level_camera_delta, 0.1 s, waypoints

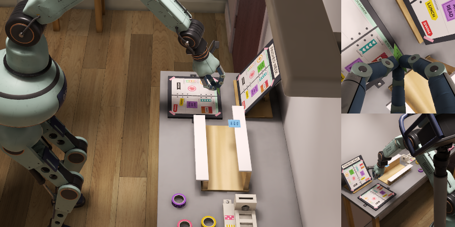R 206 1348 1509, 39 92 5, 45 -15 -88, 0, tips 0 -7 147, 8 5 147, -6 4 148. Base. Camera 1467, 3 70 71, 100 -4 0

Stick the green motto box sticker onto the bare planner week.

R496529542497499505500t500505498i495497497m507496496 B500501500
